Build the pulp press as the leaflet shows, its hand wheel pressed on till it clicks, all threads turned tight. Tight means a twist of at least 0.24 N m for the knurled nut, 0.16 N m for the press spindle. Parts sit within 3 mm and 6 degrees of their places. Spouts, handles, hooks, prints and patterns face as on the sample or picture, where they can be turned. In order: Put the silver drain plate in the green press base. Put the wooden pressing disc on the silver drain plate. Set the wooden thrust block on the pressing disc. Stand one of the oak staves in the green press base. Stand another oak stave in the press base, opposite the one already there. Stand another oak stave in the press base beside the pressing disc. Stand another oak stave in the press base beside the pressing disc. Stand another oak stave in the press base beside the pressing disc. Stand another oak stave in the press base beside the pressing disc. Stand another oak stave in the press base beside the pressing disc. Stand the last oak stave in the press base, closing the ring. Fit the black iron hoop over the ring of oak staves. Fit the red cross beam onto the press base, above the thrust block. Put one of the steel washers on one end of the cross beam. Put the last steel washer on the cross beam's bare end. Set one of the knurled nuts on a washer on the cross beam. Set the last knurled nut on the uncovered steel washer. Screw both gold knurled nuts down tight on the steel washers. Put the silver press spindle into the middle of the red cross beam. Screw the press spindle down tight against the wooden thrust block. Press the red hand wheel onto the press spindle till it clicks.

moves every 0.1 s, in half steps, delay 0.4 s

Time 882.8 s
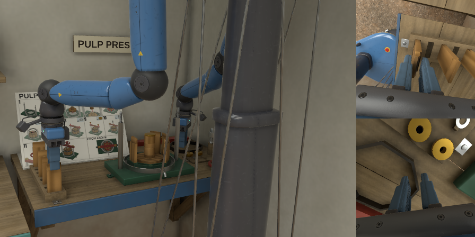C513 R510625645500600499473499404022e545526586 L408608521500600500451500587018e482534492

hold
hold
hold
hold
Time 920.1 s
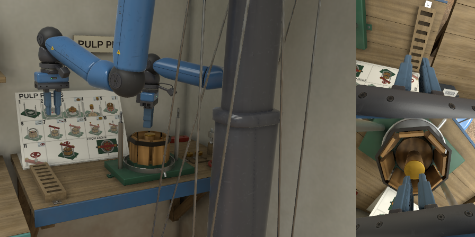C513 R475589593497600500487499401014e550533559 L402571542500600500415501447018e466534500

R517478620509476499500
R517478620509478499500
R514476621509478499500
R515476619509478499500
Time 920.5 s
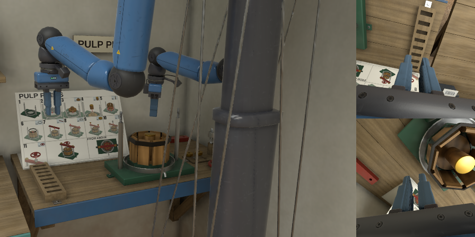C513 R479584619495600504504504400014e545531568 L402571542500600500415501447018e466534500

R518476618509478499500
R517476615509478499500
R516478613509478499500
R512482594507482499500
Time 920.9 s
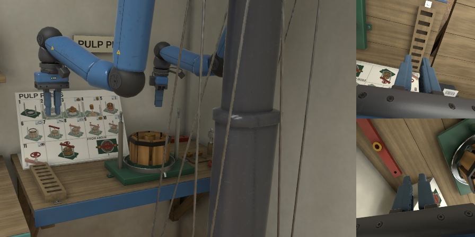C513 R482579646494599509521510403014e539526581 L402571543500600500415501447018e466534500

R509486567504488500500
R504490536504494500500
R501494513
hold
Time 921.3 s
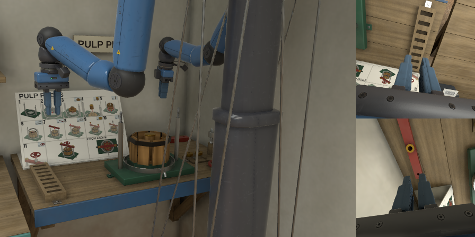C513 R486575671493599514538515409014e535517597 L402571543500600500415500447018e466534500

hold
hold
R500504500 L500502500
R500514500e500514500 L500512500e500512500
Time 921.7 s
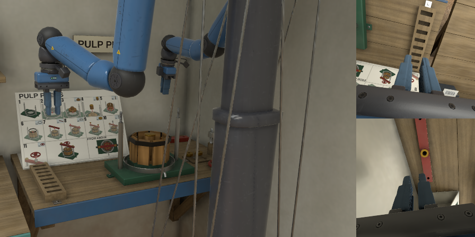C513 R488573681492598516543517411014e533512604 L402571543500600500415500447018e466534500

R500526500e500528500 L500526500e500528500
R501536498e500540500 L500538500e500538500
R500544500e500540500 L500546500e500540500
R500552500e500540500 L500550500e503540499
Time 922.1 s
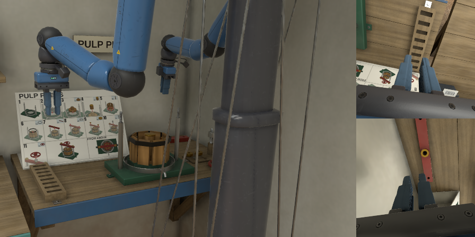C513 R487573681492598516543518411014e533512603 L402571542500600500415500447018e466534500

R500546500e500540500 L500546500e503540499
R500540500e500540500 L500540500e500540500
R500538500e500540500 L502538501e500540500
R500536500e500540500 L500536500e500540500
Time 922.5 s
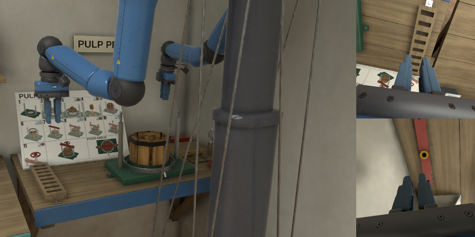C513 R487581681492598516543518411014e533519603 L402579543500600500415500447018e466542500

R500536500e500540500 L501538498e500540500
R500540500e500542500 L501540498e500540500
R501540498e500542500 L500540500e500542500
R501540498e500542500 L500540500e500540500
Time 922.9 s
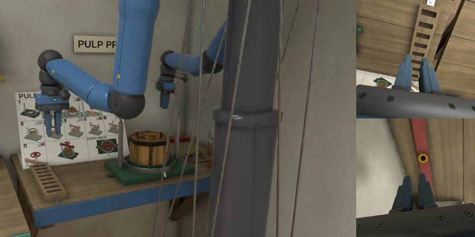C513 R487591681492598516543518411014e533528603 L402589543501600500415501447018e466550500

R500538500e500540500 L500538500e500540500
R500538500e500540500 L500538500e500540500
R500538500e500540500 L500538500e500540500
R500538500e500540500 L500536500e500540500
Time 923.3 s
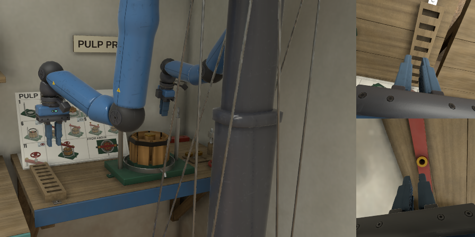C513 R487600681492598516543518411014e533537603 L402598543500600500415500447018e466559500

R500530500e500540500 L500528500e497540501
R500516500e500530500 L500516500e497530501
hold
hold
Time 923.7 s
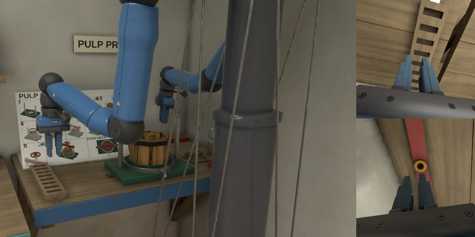C513 R487608681492598516543518411014e533546603 L402606543500600500415500447018e466568500

hold
hold
L500502500
R500508500500500500532
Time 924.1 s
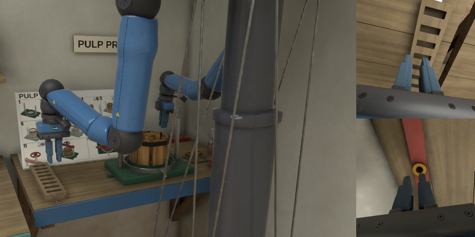C513 R487613681492598516543518411014e533552603 L402610543500600500415500447018e466574500

R500526500
R501540498
R500544500
R500538500
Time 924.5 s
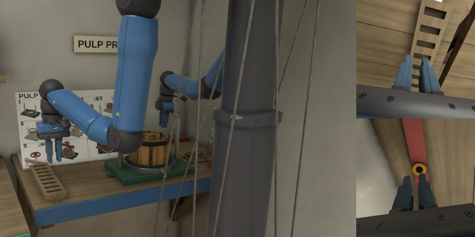C513 R487613681492598516543518411014e533552603 L402610543500600500415500447018e466574500

hold
R500504500
hold
hold
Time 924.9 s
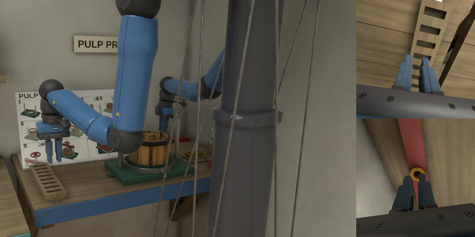C513 R487620681492598516543517411014e533551604 L402611543500600500415500447018e466574500

hold
hold
R500516500
R500532500
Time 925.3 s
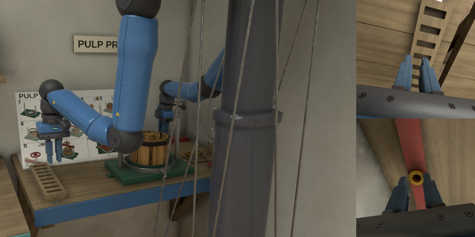C513 R487623681492598516543518411036e533551604 L402611543500600500415500447018e466574500

R500538500
R500534500
R500522500
hold
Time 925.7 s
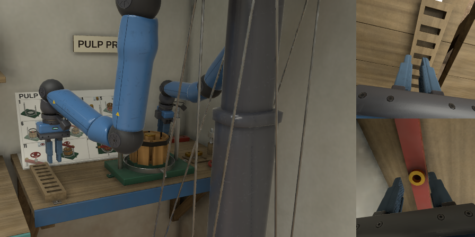C513 R487624681492598516543518411046e533551605 L402611543500600500415500447018e466574500

hold
R501500498500500500460
R501500498500500500460
R500500500500500500460
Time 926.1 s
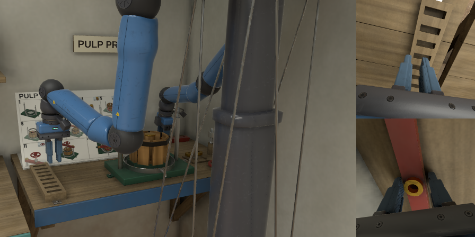C513 R487631681493598516543517411046e531548607 L402611543500600500415500447018e466574500

R500500500500500500460
hold
hold
hold
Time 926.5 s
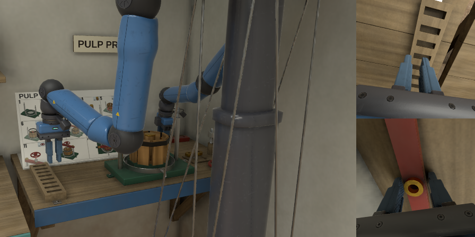C513 R487631681492598516543518411041e531548607 L402611543500600500415500447018e466574500

hold
R500484500
R500468500
R498454504
R500454500
R501468498
